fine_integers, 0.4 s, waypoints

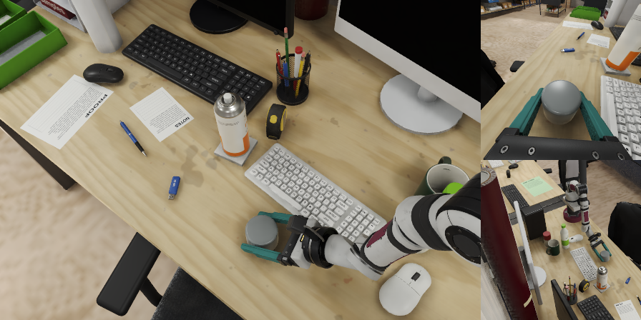R 41 532 26, -15 83 -54, 98 18 0, 64. Camera -164 329 766, 37 38 -85, 62 -78 -9
4082,53209,2578,-14428,-17258,-7984,6418

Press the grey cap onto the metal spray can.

5200,54720,9443,-14424,-17258,-7986,5460
